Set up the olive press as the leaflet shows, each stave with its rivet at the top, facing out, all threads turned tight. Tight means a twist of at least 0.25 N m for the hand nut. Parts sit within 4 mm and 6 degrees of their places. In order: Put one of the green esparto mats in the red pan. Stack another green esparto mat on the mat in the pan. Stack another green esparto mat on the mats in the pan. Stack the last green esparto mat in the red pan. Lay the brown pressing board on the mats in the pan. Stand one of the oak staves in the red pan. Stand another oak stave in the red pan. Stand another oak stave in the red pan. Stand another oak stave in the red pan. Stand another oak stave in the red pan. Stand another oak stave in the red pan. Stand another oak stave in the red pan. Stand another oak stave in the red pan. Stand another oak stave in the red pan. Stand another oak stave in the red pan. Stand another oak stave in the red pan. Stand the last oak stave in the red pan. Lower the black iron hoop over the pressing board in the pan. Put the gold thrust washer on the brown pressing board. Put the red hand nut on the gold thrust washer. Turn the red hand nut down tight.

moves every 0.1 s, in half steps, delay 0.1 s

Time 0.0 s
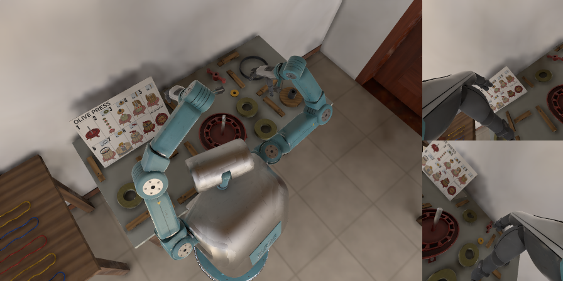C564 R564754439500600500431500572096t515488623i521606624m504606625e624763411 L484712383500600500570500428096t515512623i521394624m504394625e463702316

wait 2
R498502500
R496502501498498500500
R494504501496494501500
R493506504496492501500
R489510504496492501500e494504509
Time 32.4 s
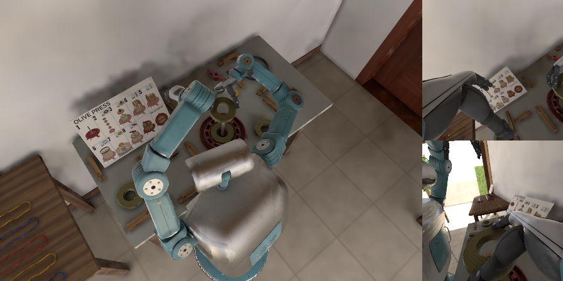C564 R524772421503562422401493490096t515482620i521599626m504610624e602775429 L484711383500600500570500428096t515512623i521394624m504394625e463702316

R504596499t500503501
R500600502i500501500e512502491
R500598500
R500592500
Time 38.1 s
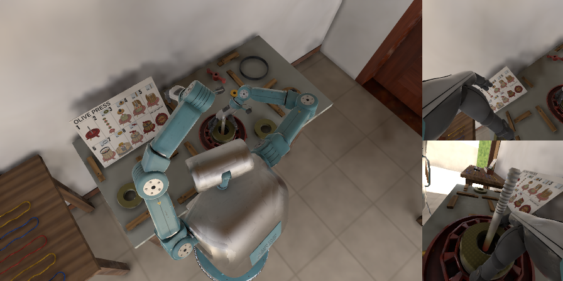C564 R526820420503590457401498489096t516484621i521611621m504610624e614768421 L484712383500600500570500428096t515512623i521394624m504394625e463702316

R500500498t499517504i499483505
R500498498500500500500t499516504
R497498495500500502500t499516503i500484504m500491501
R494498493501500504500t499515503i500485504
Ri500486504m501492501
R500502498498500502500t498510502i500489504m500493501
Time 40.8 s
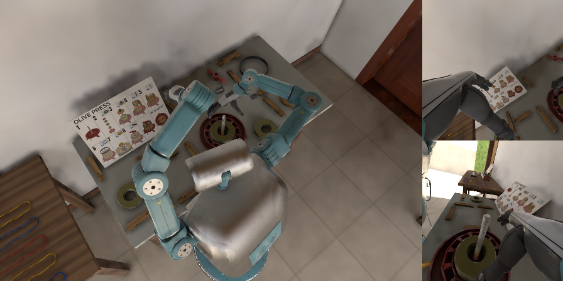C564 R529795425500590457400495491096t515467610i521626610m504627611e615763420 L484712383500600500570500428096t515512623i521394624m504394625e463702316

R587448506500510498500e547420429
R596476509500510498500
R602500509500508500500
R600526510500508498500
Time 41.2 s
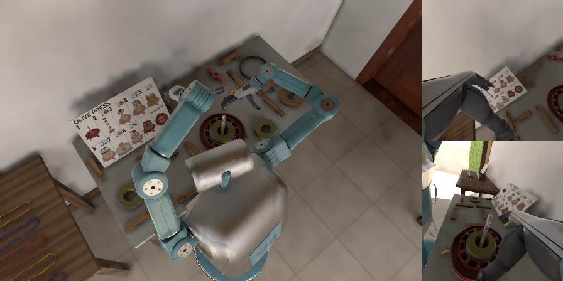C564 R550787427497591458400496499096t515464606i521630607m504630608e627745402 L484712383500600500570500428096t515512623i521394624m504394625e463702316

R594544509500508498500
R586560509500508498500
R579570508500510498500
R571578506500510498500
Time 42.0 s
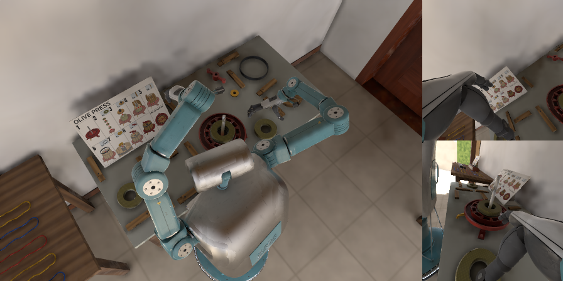C564 R581817430492591458401498513096t515464606i521630607m504630608e633746391 L484712383500600500570500428096t515512623i521394624m504394625e463702316

R523556503e505526503
R513530501e504522501
hold
hold
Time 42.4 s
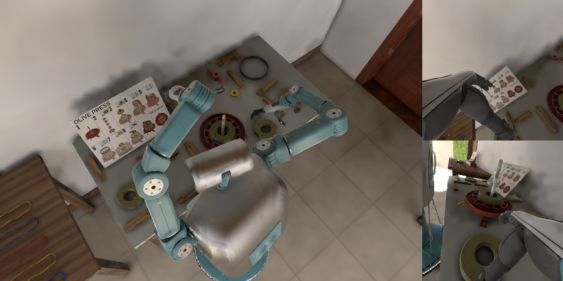C564 R584825431492591459401498514096t515464606i521630607m504630608e634750392 L484712383500600500570500428096t515512623i521394624m504394625e463702316

hold
R500500500500502500500
R500502500
R500510500
R500522500
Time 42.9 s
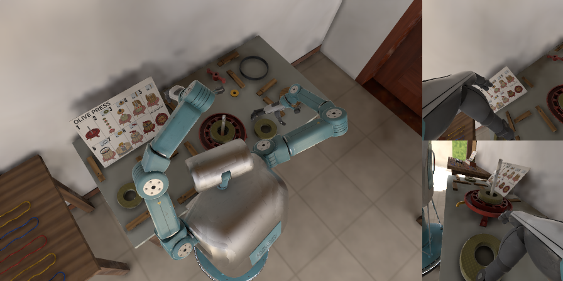C564 R584825431492591459401498515096t515464606i521630607m504630608e634750392 L484712383500600500570500428096t515512623i521394624m504394625e464702316

R500538500
R498546502
R498546502
R500538502
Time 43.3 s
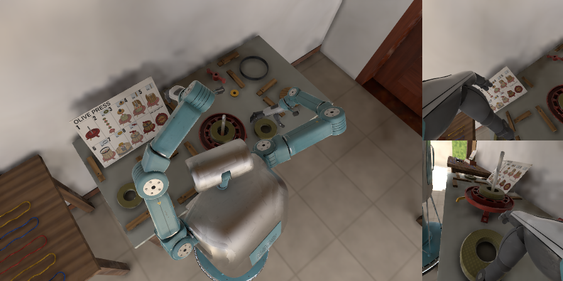C564 R584833431492591459401498515096t515464606i521630607m504630608e633753395 L484712383500600500570500428096t515512623i521394624m504394625e463702316

R500526500
R500516500
R500508500
hold
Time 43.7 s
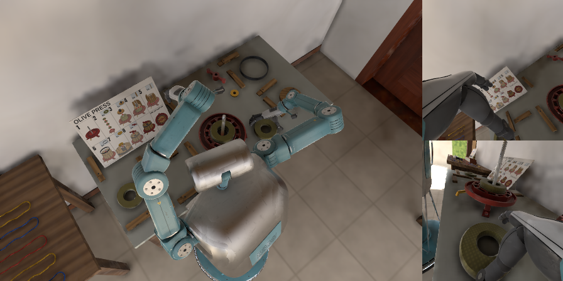C564 R584838431492591459401498515096t515464606i521630607m504630608e632755397 L484712383500600500570500428096t515512623i521394624m504394625e463702316

hold
Rt500503503i500497503m500497503
Rt500508508i500492507m500492507
Rt500512510i500488510m500488510
R500500500498500500500t500510508i500488509m500488509
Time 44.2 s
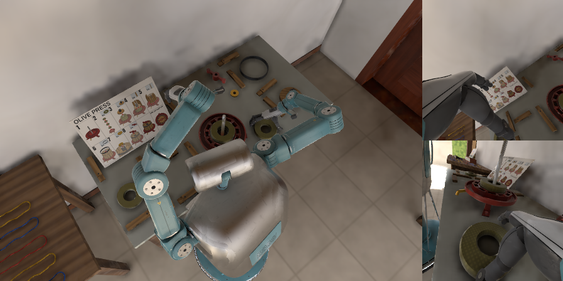C564 R584838431492591459401498515096t515467609i521626610m504627611e632755397 L484712383500600500570500428096t515512623i521394624m504394625e463702316

Rt500508505i500487509m500487509
Rt500500501i500493505m500496503
Rt500497497i500498500m500501498
Rt500498497
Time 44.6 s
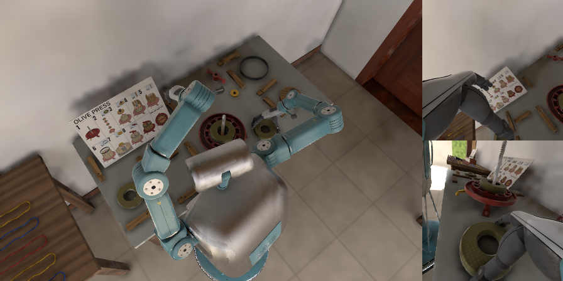C564 R584838431491590458401498515096t515476617i522615620m504614622e632755397 L484712383500600500570500428096t515512623i521394624m504394625e464702316

Rt500504501i499492502m500496501
Rt500508504i499492503m500494503
Rt500506503
R502494500t500507503i500492503m500496502
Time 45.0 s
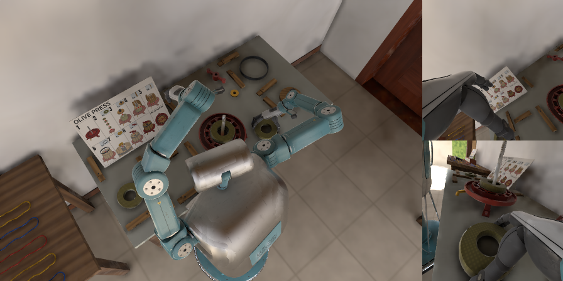C564 R584838431491590458401498515096t515478617i521611621m504611622e632755397 L484712383500600500570500428096t515512623i521394624m504394625e463702316

R502484500t501509504i500491504m500496502
R500464500t501509503i500490504m500495502
R498448500t500510503i499488504m500494501
R500446498t499510503i499487504m501493501
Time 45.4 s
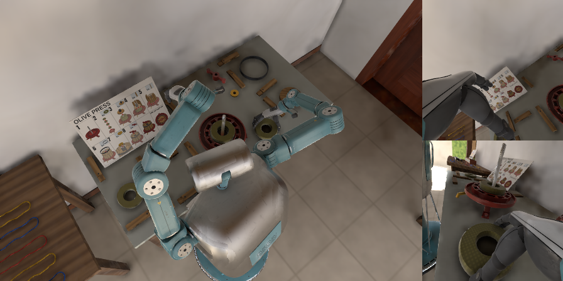C564 R584833431492591458401498515096t516481619i521611621m504610623e633752394 L484712383500600500570500428096t515512623i521394624m504394625e464702316

R500456500t499510503i499486505
R500476500t499511503i500485505m501493502
R500492500
Rt499513503i499484504m501492501
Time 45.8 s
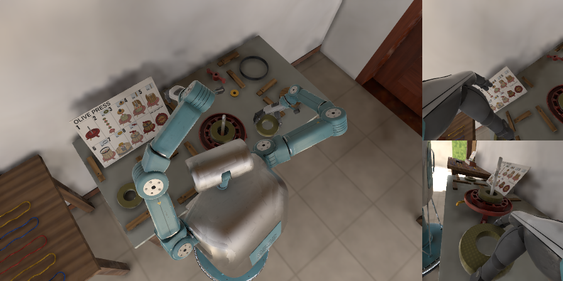C564 R584826431492591458401498515096t516482620i522611622m504610623e634750392 L484712383500600500570500428096t515512623i521394624m504394625e464702316

hold
hold
R492478500500494500500
R483452497498486500500i499483505m500491502
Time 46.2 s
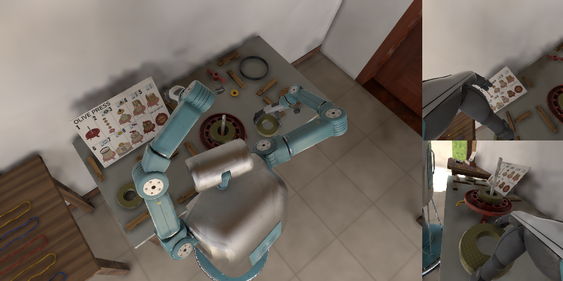C564 R584826431492590458401498515096t515483620i522610622m504610623e633750392 L484712383500600500570500428096t515512623i521394624m504394625e463702316

R470424494498480500500
R460406492496474503500
R449400492496470503500
R443402491495470503500
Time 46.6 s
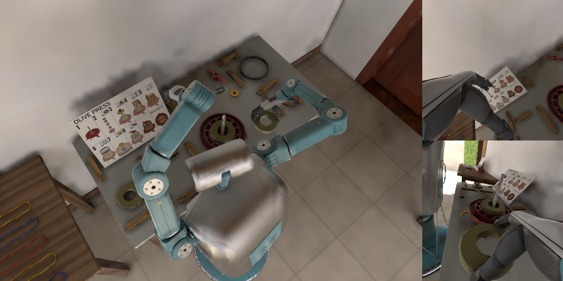C564 R577809429498590456400497499096t515483620i522610622m504610624e632749394 L484711383500600500570500428096t515512623i521394624m504394625e464702316

R436406489495470503500
R432410486495470503500
R423416485494470501500
R417422485494472501500t499511502m501491501
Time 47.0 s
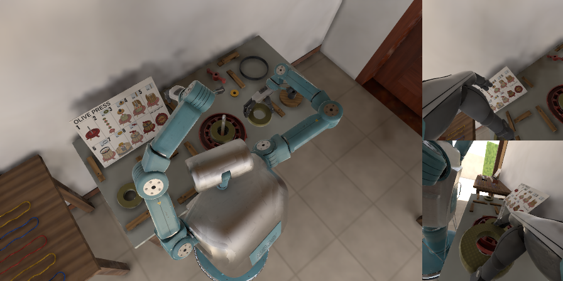C564 R565791427505589454402495479096t515483620i521610622m504610624e629751402 L484712383500600500570500428096t515512623i521394624m504394625e464702316

R411430484496480503500
R408438482498488502500
R402448481
R398464480
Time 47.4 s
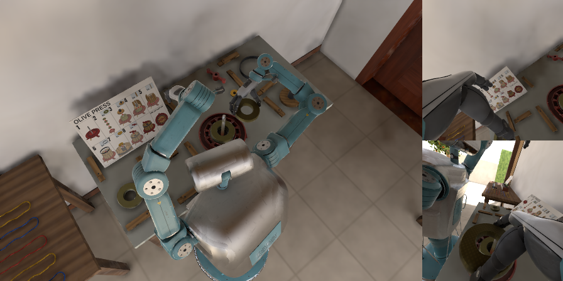C564 R545775423512588454407494464096t516483620i522610622m504610623e611765423 L484711383500600500570500428096t515512623i521394624m504394625e464702316

R402490481498500500500
R415520483
R447556489
R479584496e522510487
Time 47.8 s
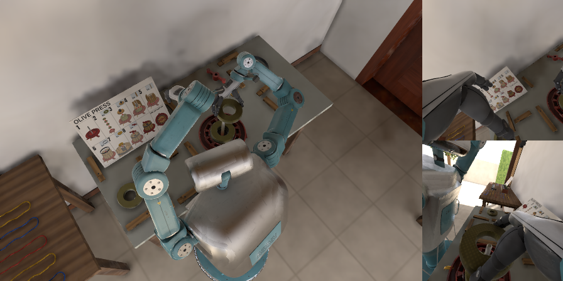C564 R526775419513587453407494464096t516483620i522610622m504610623e598773431 L484712383500600500570500428096t515512623i521394624m504394625e464702316

R496598501
R500600500i499482505
R500596500
R502586500
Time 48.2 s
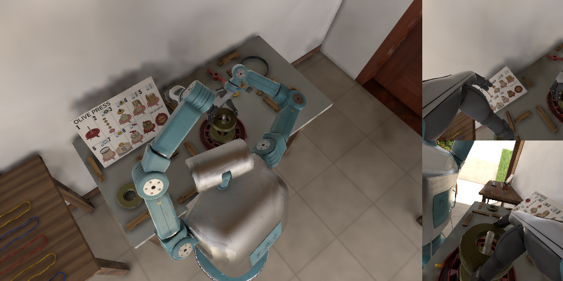C564 R524793419513587453407494464096t516483620i522610622m504610623e603774428 L484711383500600500570500428096t515512623i521394624m504394625e463702316

R502562500
R500540500
R500518502
Rt498510502i499481505
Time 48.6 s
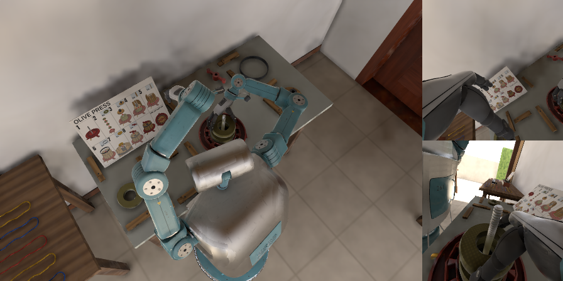C564 R524807419513587453407494464096t516483620i522610622m504610623e605776427 L484712383500600500570500428096t515512623i521394624m504394625e463702316

R500500500
hold
hold
R500506500
R500512498
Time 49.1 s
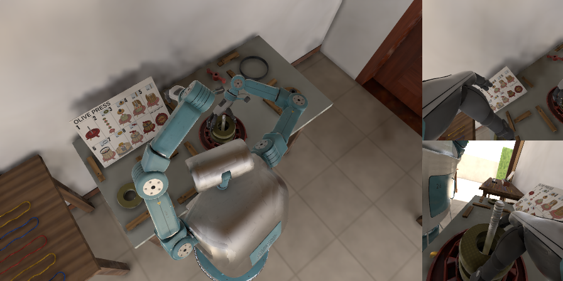C564 R524808419512587453407494464096t515483620i522610622m504610623e605776427 L484712383500600500570500428096t515512623i521394624m504394625e463702316

R500520498498500500500
R500524498
R500522500t499509502m501490502
R500514500t501507502i499486504m501493501
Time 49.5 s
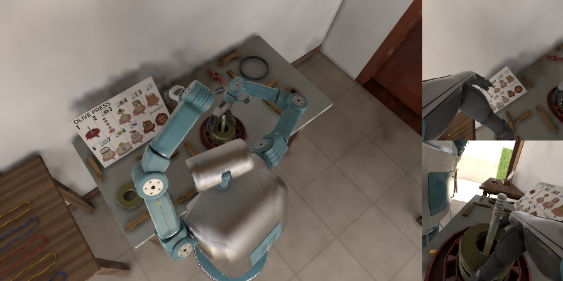C564 R524812419512587452407493464096t515483620i522610622m504610623e605777426 L484712383500600500570500428096t515512623i521394624m504394625e463702316

R500506500t500502501i500495502m500498501
Rt499500500i500501500m500501500
Rt499499499i500501499m500502499
Rt499499498i500501499m500502498
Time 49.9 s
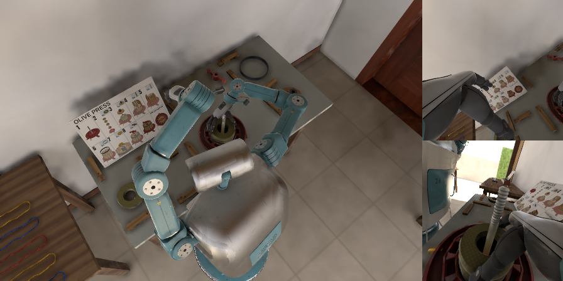C564 R524814419513587452407494464096t516481620i522613621m504611623e605777426 L484712383500600500570500428096t515512623i521394624m504394625e463702316

Rt499498498i500502498m500502498
Rt500496497i500507495m500506495
Rt501492495i499508494m500508494
Rt499495497i499505496m500506496
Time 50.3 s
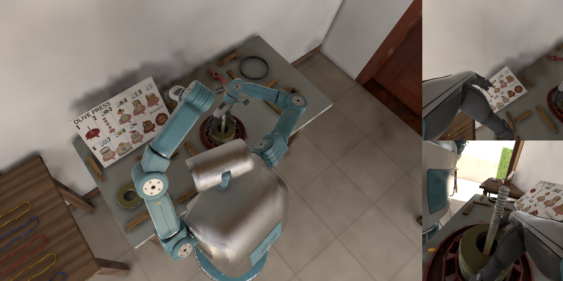C564 R524814419512587452407493464096t515478617i522615619m504614621e606777426 L484712383500600500570500428096t515512623i521394624m504394625e463702316

Rt500498499
hold
Rm501500500
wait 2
R497484507 L486500482504504497500e471496477
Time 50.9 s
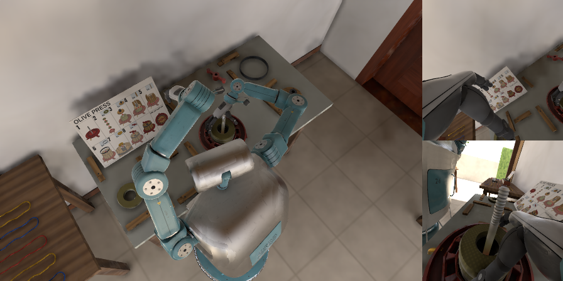C564 R524814419512587452407493464096t515473615i521620615m504620617e606777426 L484712383500600500570500428096t515512623i521394624m504394625e463702316

R497466513 L468502464507508493500e435496454
R492444520 L447504440512512487500
R493430526500502500500 L435506424513516483500
R491420524500504500500 L430510417514518481500
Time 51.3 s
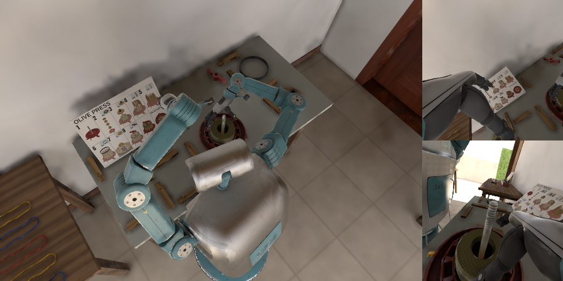C564 R523805422512587452407493464096t515473615i521620615m504620617e604777428 L477712374506600506565501424096t515512623i521394624m504394625e451701308

R489414517500508500500t500497498i500503498m500503498 L428512417514520479500
R479408498502516500500t500492494i500508493m500509493e484480511 L428514417512520479500e402560412
R467406478502524500500t500491492i500509492m500510492 L430516417510518480500e416566411
R449414460502528498500 L430518417510518480500e427574413
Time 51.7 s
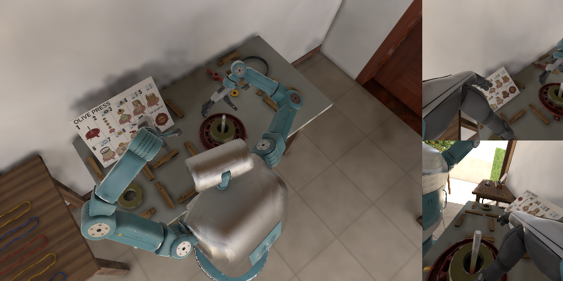C564 R520787424508588452404494473096t515468611i521625611m504626612e599775430 L462715357522596514553500415096t515512623i521394624m504394625e427712290

R434428448502530498500 L428520419510518480500e439580415
R424446440502530500500 L428524421510518480500e450586416
R419456435502530500500 L430524420508518478500e464584416
R417466434500530500500 L431526422508520478500
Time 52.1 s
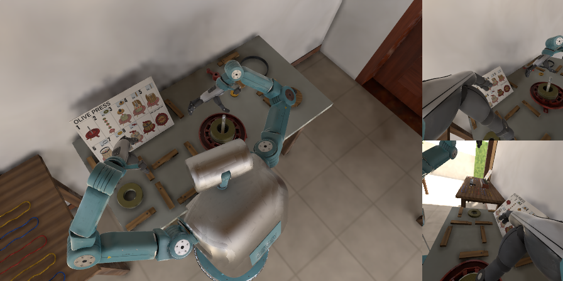C564 R505773413499589454400495494096t515464606i521630607m504631608e591772434 L448719340539590518542501409096t515512623i521394624m504394625e414729271

R412476432500530500500 L431530422508520478500
R410486431502530500500 L431536424506518478500
R412492428502530500500 L431538424506518478500
R412498430500532500500 L434542426505518476500
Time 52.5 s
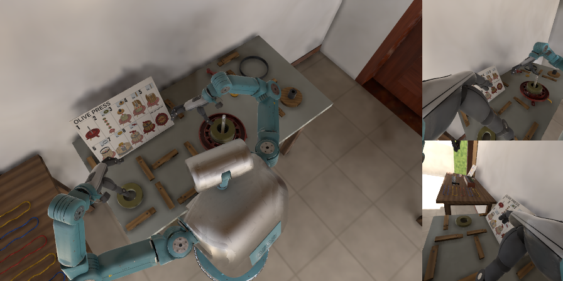C564 R486768398490589456401496515096t515464606i521630607m504631608e574768438 L435726323555582517529500404096t515512623i521394624m504394625e411746254

R410504431500532500500 L439548431503518477500
R410510431502530500500 L450544445502516481500
R410514431502530500500e389464476 L466534462501510487500
R410520433502530500500e389466466 L484518481501506494500
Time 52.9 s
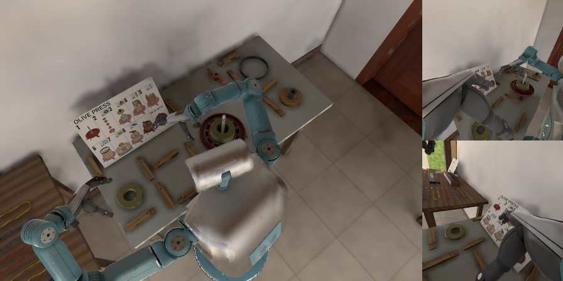C564 R467769383482590460407497536096t515464606i521630607m504631608e551762438 L424734310569572512517500402096t515512623i521394624m504394625e414757242

R412526432502530500500e389474456 L494506493
R413534434502530498500e388480444
R413538434500530498500e395486436
R415544436500524500500
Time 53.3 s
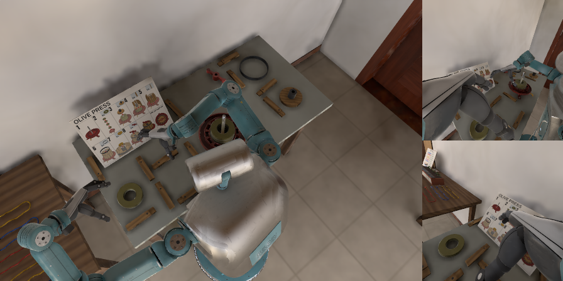C564 R446775367474590466418498557096t515464606i521630607m504631608e523754425 L422736308570570511516500401096t515512623i521394624m504394625e415758240

R418550437500516500500
R418558441
R423566444e443512440
R428574448e453496442
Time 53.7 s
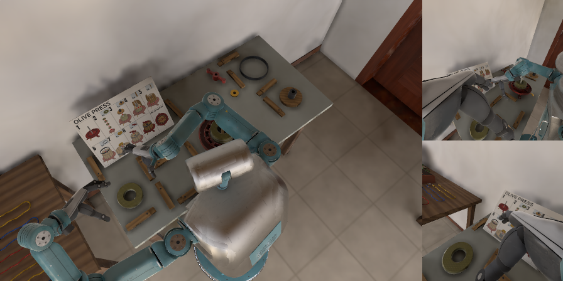C564 R430786354472591468422498562096t515464606i521630607m504631608e507757411 L422736308570571511516500401096t515512623i521394624m504394625e415758240

R433580453e458508443
R440590459e460534447
R450600465e466552452
R460606476e475564460
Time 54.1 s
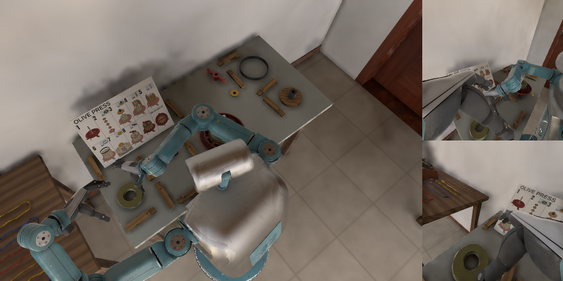C564 R417804344472591468422498562096t515464606i521630607m504631608e499762399 L422736308570571511516500401096t515512623i521394624m504394625e415758240

R472608481e485586468
R483592489e496588478
R493572495e501574485
R496540503e503542493
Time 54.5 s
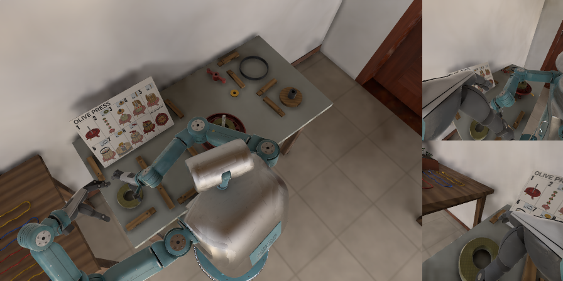C564 R413821341472590468422498562096t515464606i521630607m504631608e497774394 L422736308570571511516500401096t515512623i521394624m504394625e415758240

Re502518498
R500502502
hold
hold
hold
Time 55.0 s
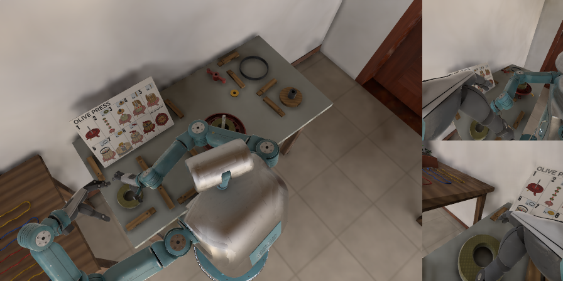C564 R413824341472590468422498563096t515464606i521630607m504631608e497780394 L422736308570571511516500401096t515512623i521394624m504394625e415758240

R500512500
R500524498e503526495
R501538496e506542491
R502546498e508542490
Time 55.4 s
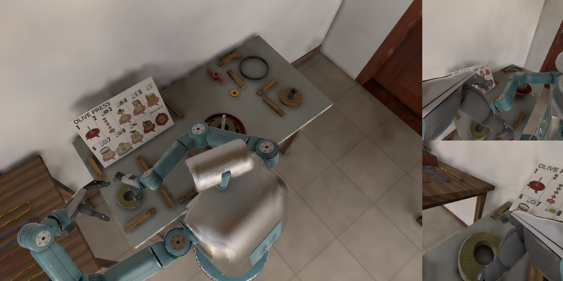C564 R413828341472590468422498563096t515464606i521630607m504631608e498782393 L422736308570571511516500401096t515512623i521394624m504394625e415758240

R502546498e508540488
R500540498e510542488
R500528498e506530491
R500518500
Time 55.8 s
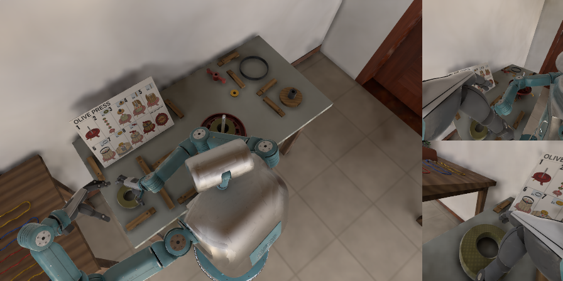C564 R413837341472591468422498563096t515464606i521630607m504631608e499791391 L422736308570571511516500401096t515512623i521394624m504394625e415758240

hold
hold
hold
Rt500505505i500495505m500494505
Rt500511509i500489509m500488509
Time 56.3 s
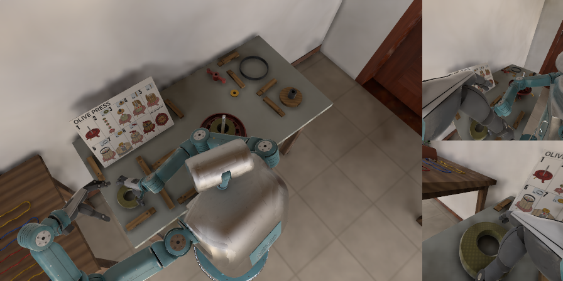C564 R413838341472590468422498563096t515464606i521629607m504631608e500793391 L422736308570571511516500401096t515512623i521394624m504394625e415758240

Rt500512509i500489509m500487510
Rt500510507i500488509m500488509
Rt500503503i500489508m500488508
Rt500494495m500497501
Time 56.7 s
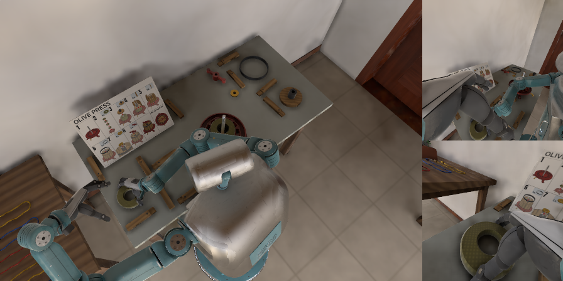C564 R413838341472590468422498563096t515476617i521616619m504614622e500793391 L422736308570571511516500401096t515512623i521394624m504394625e415758240

R500502500t500497497i500499499m500501498
Rt500500499i500499499m500501498
Rt500507503i500495501m500496501
Rt500507503i499494502m500495502
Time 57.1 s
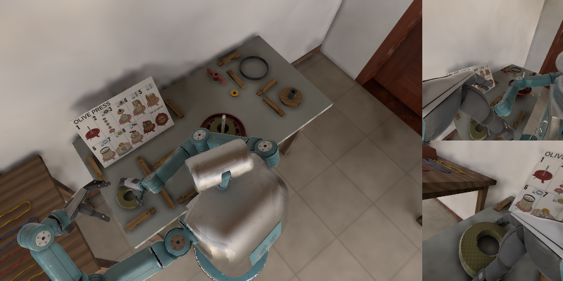C564 R413838341472591468422498563096t516473614i522614619m504614620e500793391 L422736308570571511516500401096t515512623i521394624m504394625e415758240

R500496500t500507503i499493503m500495502
R500490500t500507503i499492503m500495502
R500474500t500507503i500491504m500494502
R500454500t500508503i500490504m500493502
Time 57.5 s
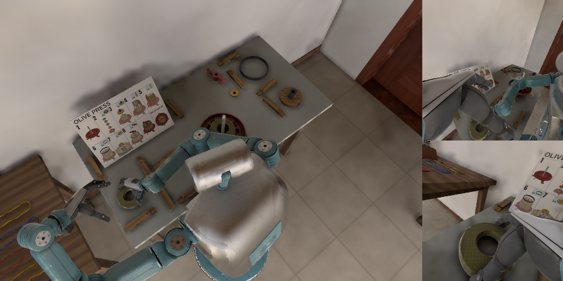C564 R413837341472591468422498563096t516479618i521611621m504610622e500792391 L422736308570571511516500401096t515512623i521394624m504394625e415758240

R500444500t499510503i500488504m500493502
R500450500t499510503m500493502
R500466500t499510503i499487504m500492502
hold
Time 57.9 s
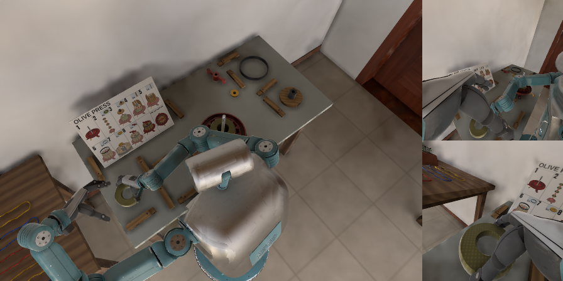C564 R413826341472591468422498563096t516482619i522611621m504610623e499788392 L422736308570571511516500401096t515512623i521394624m504394625e415758240

Rt499511503i499485504m501491502
hold
Rt498512503i500484505m501490502
R500494500
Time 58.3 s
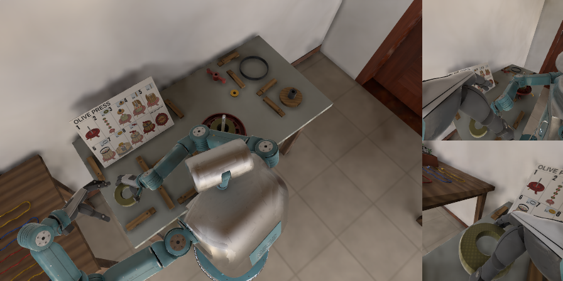C564 R413826341472591468422498563096t516482620i522610622m504610624e499788392 L422736308570571511516500401096t515512623i521394624m504394625e415758240

R502474502500498500500e497480507
R505450503e493454514
R509420506500496500500e495430524
R515398511500496500500e498406531
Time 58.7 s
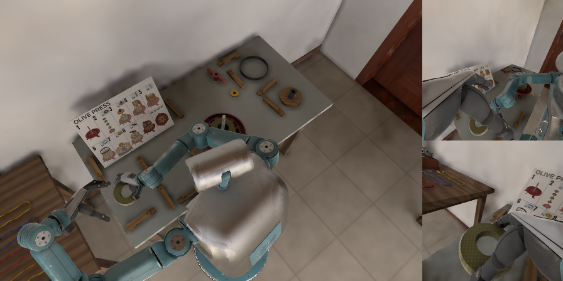C564 R414819341472591468421498562096t515482620i522610622m504610624e498783393 L422736308570571511516500401096t515512623i521394624m504394625e415758240

R524390517500496502500t499510502i499484504e508388537
R531392522500496502500e520380539
R541396528500494500500e535380540
R550400535e542418544
